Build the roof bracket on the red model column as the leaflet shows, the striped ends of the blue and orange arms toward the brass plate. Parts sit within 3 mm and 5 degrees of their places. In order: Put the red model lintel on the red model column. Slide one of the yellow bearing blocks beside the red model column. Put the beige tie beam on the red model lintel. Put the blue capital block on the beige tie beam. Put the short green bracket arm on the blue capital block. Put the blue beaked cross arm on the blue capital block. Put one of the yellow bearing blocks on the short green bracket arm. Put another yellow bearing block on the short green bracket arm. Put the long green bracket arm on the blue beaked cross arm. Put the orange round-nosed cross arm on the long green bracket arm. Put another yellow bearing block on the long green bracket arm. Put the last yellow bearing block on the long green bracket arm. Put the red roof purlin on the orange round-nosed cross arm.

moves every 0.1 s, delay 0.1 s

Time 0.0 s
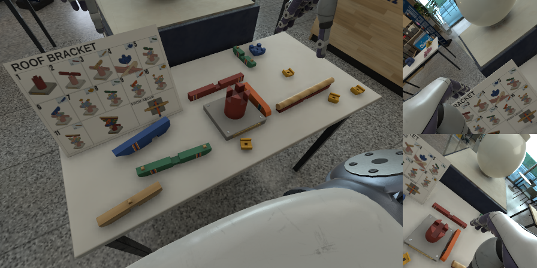C555 R555561355500600500452500587096t515488623i521606624m504606625r487607622l472604602e623511273 L444551360500600500548500413096t515512623i521394624m504394625r487393622l472396602e406519273

hold
R500498500 L500498500
R500492500e500492500 L500493500e500492500
R500485500e500484500 L500485500e500484500
R500477500e500477500 L500477500e500477500
R500472499e500476500 L500472499e501475500
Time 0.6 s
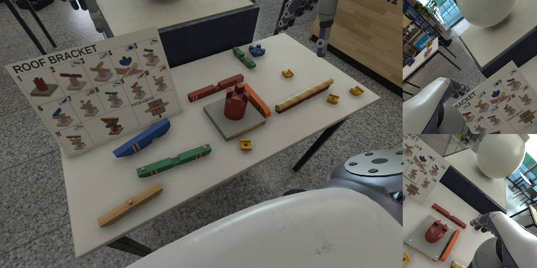C555 R555560355500600500452500587096t515488623i521606624m504606625r487607622l472604602e623511273 L444551360500600500548500413096t515512623i521394624m504394625r487393622l472396602e407519272

R500471500e500476500 L500471500e501474500
R500473500e500476500 L500473500e501475500
R500477500e500477500 L500477500e500477500
R500478500e500477500 L500478500e500477500
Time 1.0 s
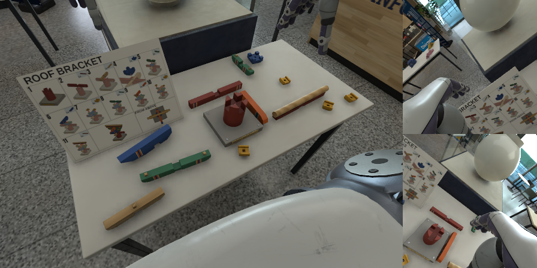C555 R555559355500600500452500587096t515488623i521606624m504606625r487607622l472604602e623511273 L444549360500600500548500413096t515512623i521394624m504394625r487393622l472396602e407518273

R500478500e500477500 L500477500e500477500
R500478500e500477500 L500477500e500477500
R500477500e500477500 L500477500e500477500
R500477500e500477500 L500478500e500477500
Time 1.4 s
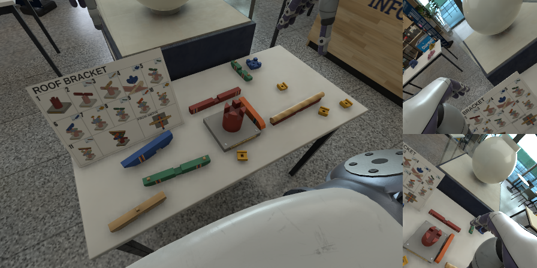C555 R555559355500600500452500587096t515488623i521606624m504606625r487607622l472604602e623511273 L444549360500600500548500413096t515512623i521394624m504394625r487393622l472396602e407518273

R500481500e500477500 L500482500e499479500
R500489500e500483500 L500489500e498486500
hold
hold
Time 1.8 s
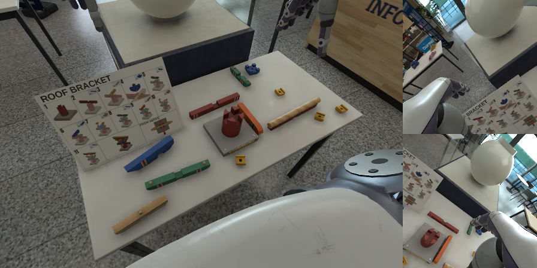C555 R555560355500600500452500587096t515488623i521606624m504606625r487607622l472604602e623511273 L444551360500600500548500413096t515512623i521394624m504394625r487393622l472396602e407519273

hold
hold
hold
hold
Rr500499500
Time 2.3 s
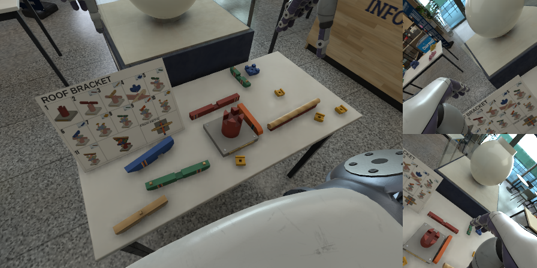C555 R555560355500600500452500587096t515488623i521606624m504606625r487607622l472604602e623511273 L444551360500600500548500413096t515512623i521394624m504394625r487393622l472396602e406519273

Ri501500500m501500500r500480501l501492504
Ri502500500m502500500r501448487l503463506
Ri502500500r502438457l507439486
Rr502460447l506448460
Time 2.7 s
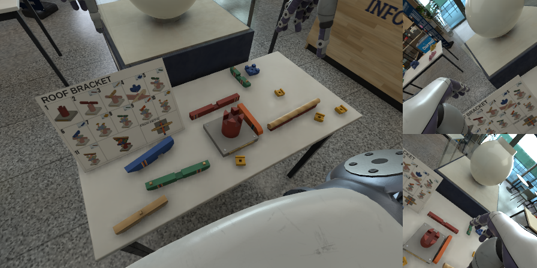C555 R555560355500600500452500587096t515488623i523605624m505606625r488566616l474578609e623511273 L444551360500600500548500413096t515512623i521394624m504394625r487393622l472396602e407519272

Rr502487462l504475456
Rr501499488
Rr500500498l501500492
R500501501t500505501i500493501m500494500r500500497l500500495 L499501499
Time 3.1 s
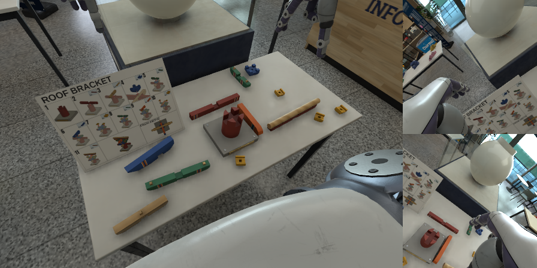C555 R555560355500600500452500587096t515488623i523606624m506606625r490540569l479539564e623511273 L444551360500600500548500413096t515512623i521394624m504394625r487393622l472396602e407519273

R499506504t500512501i500486501m500488500 L496503495
R496512508t500513501i501486501m500488500 L491507488500501500500
R493523516t500513500i501489500m500488500 L483513478500503500500
R491530521t500512500i500489500m500488500 L477516471500504500500
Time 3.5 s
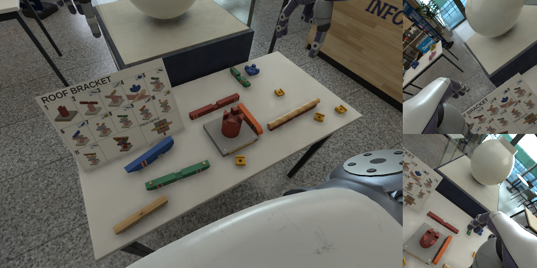C555 R554563357500600500452500588077t515500624i524591626m506594625r490540566l478539560e622511275 L442553357500600500548500412096t515512623i521394624m504394625r487393622l472396602e404519271

R493525516t500513500i500489500m500488500e501511524 L481513478
R496511507t500512500i500490500m501488500e506518515 L492506490
R500502502t500504500i500499500m500498500e509522509 L500501497
R498514509i500498500m500498500e505521517 L493506487499502500500
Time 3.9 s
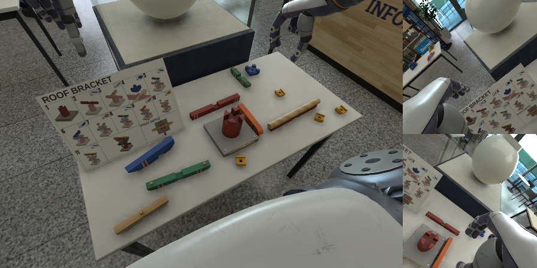C555 R552571362500600500452500587048t515515624i524578626m506579625r490540566l478539560e624515284 L437557350500600500545500411096t515512623i521394624m504394625r487393622l472396602e395522264

R493531520t500503500i500496500m500495500 L479516472500503500500
R486543528m500495500 L468523461500504500500
R484545531t500504500m500496500 L464525458500505499500
R486545530500499500500t500510499i499494499m500495499r500500499l501501499 L467524458499505499500
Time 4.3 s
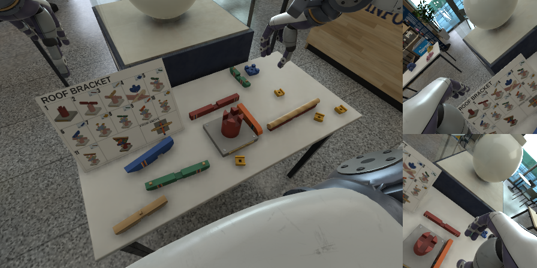C555 R548583370500600500451500587042t515518624i524575626m506575625r490540566l478539560e624524294 L429563338500600501541501409096t515512623i521394624m504394625r487393622l472396602e386525255

R489543528t500501500i500500499m500499500r500501500l501500500 L471522460499505500500
R492540527i500501500e495591530 L475520463500504500500
R492537525 L476519466500504500500
R490534523m500501500 L476518469499504500500
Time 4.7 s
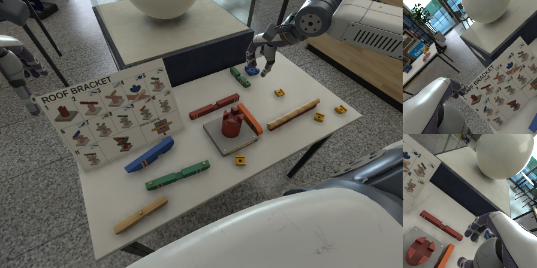C555 R544600381499600499451500587039t515520624i524574625m506574625r490541566l479539560e622549308 L417572323500600501535501406096t515512623i521394624m504394625r487393622l472396602e373533238

R488536524 L473519466499504500500
R488542526 L470522461499504500500
R487545529 L468524457500505500500
R487546529r500499500 L468524457500505500500
